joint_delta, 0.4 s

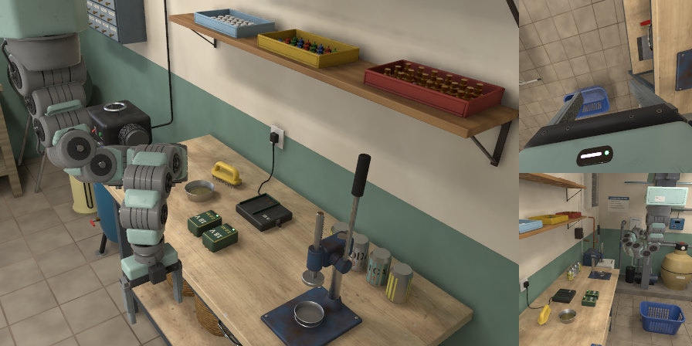R joints -7 8 -36 33 -94 -39 -42, 495 48 1107, 3 0 -100, 1 100 0, 102. Torso joints 506. Base. Camera 1263 -254 1906, -69 53 -49, 59 81 3

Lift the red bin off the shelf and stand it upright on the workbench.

R487523495479538504630478 B500500500
